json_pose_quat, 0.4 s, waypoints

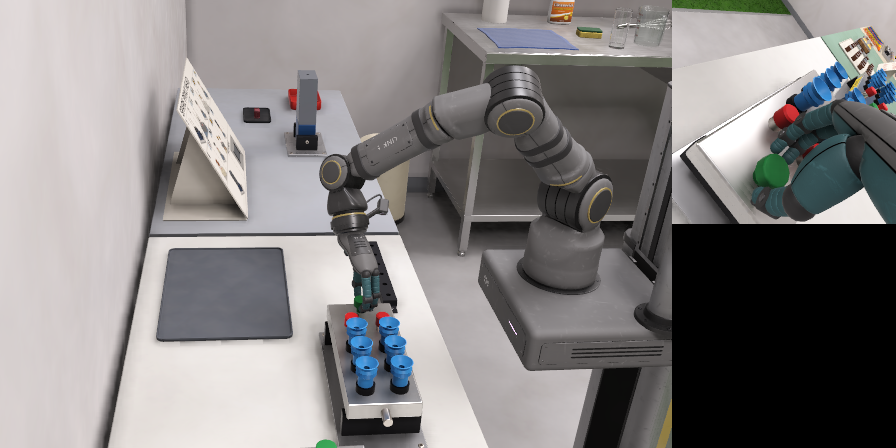R 432 59 100, 0 0 -100, -19 98 0, 32, tips 13 17 104, 20 61 105, 5 62 105. Base. Camera 654 1179 812, -13 -88 -45, -99 12 5
{"arm": {"position": [0.432, 0.059, 0.100], "rotation": [0.002, -0.093, 0.996, -0.002], "gripper": 0.032, "thumb": [0.013, 0.017, 0.104], "index": [0.020, 0.061, 0.105], "middle": [0.005, 0.062, 0.105]}, "base": [0.000, 0.000, 0.000]}

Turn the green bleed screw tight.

{"arm": {"position": [0.432, 0.057, 0.101], "rotation": [-0.002, -0.510, 0.860, 0.002], "index": [0.021, 0.061, 0.105]}}
